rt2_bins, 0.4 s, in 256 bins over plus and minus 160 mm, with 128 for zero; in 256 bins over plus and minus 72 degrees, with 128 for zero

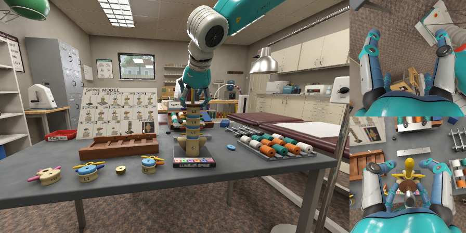R 545 -303 223, 63 -28 -72, -75 -44 -49, 65, tips 0 -39 123, 39 0 123, 0 39 123, -39 0 123. L 361 259 308, 0 0 -100, 0 -100 0, 126, tips 0 73 123, 73 0 123, 0 -73 123, -73 0 123. Base. Head -27 11. Camera 161 -42 248, 88 -44 -19, -45 -89 0

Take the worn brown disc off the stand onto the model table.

0 128 128 135 128 128 128 162 128 132 126 120 128 126 128 120 126 136 128 126 128 128 128 128 128 128 0 128 128 128 128 128 128 128 128 128 128 128 128 128 128 128 128 128
